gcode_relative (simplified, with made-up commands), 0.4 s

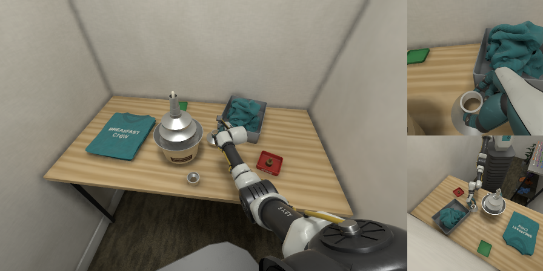R 659 -359 77, 49 41 -77, 64 -77 0, 23, tips 15 19 124, 15 72 125, 6 44 67, -9 40 59, -21 39 53. Base. Head -23 46. Camera 67 -36 751, 64 -27 -72, -39 -92 0

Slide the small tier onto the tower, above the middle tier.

G91 G1 X-0.1 Y-0.5 Z15.4 A0.0 B0.0 C0.0 S8.4
M100 (middle) 0.0 0.5 -2.7
M100 (ring) -0.4 0.9 -1.1
M100 (little) -0.4 1.1 -1.1
